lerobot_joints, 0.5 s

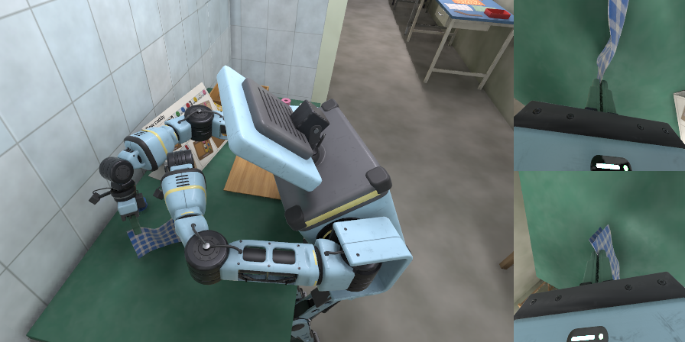R joints 126 15 -98 61 115 -79 29, 619 -50 133, -8 31 -95, 23 -92 -32, 2. L joints 120 -6 -84 79 90 -102 100, 453 -91 132, -2 10 -99, 26 -96 -10, 2. Torso joints 371. Base. Camera 371 554 912, -15 -71 -68, -98 18 3
{"right_j1.pos": 126.5, "right_j2.pos": 15.2, "right_j3.pos": -97.9, "right_j4.pos": 60.7, "right_j5.pos": 115.4, "right_j6.pos": -78.7, "right_j7.pos": 29.0, "right_grip.pos": 2, "left_j1.pos": 120.5, "left_j2.pos": -5.7, "left_j3.pos": -84.5, "left_j4.pos": 79.0, "left_j5.pos": 90.4, "left_j6.pos": -101.5, "left_j7.pos": 100.2, "left_grip.pos": 2, "t1.pos": 371.0, "forward.pos": 0.0, "left.pos": 0.0, "turn_left.pos": 0.0}

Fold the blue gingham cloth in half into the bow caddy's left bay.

{"right_j1.pos": 129.0, "right_j2.pos": 14.1, "right_j3.pos": -95.9, "right_j4.pos": 62.7, "right_j5.pos": 116.9, "right_j6.pos": -79.3, "right_j7.pos": 35.3, "right_grip.pos": 0, "left_j1.pos": 130.7, "left_j2.pos": -3.6, "left_j3.pos": -90.6, "left_j4.pos": 82.4, "left_j5.pos": 102.7, "left_j6.pos": -103.2, "left_j7.pos": 98.5, "left_grip.pos": 0, "t1.pos": 374.4, "forward.pos": 0.0, "left.pos": 0.2, "turn_left.pos": 0.0}
